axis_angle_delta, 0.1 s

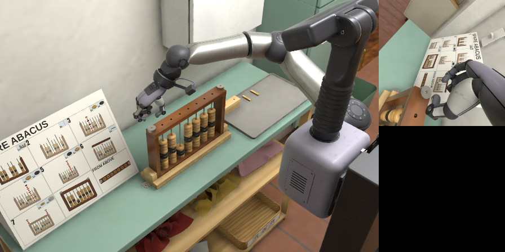R 493 166 253, 0 0 -100, 33 94 0, 16, tips 14 19 90, 14 59 90, 5 36 62, -8 34 55. Base. Camera -277 762 1086, 54 -52 -66, -70 -71 0

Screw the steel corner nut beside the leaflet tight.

position: 0.0 0.0 -0.7; rotation: 0.00 0.00 1.00 11.5; gripper: 1.8; thumb: 0.0 -0.3 0.1; index: -0.1 0.3 0.2; middle: 0.0 0.0 0.1; ring: 0.0 0.0 0.1
base: 0.0 0.0 0.0
